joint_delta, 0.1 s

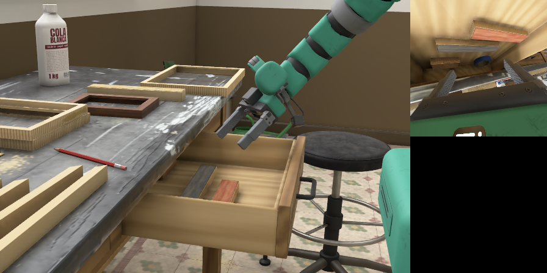R joints -73 17 37 17 5 21 -113, 369 476 118, -47 58 -67, -82 -57 9, 110. Torso joints 225. Camera -686 281 432, 93 23 -28, 24 -97 2

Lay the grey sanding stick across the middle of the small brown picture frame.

R489525482482581529430500 T498
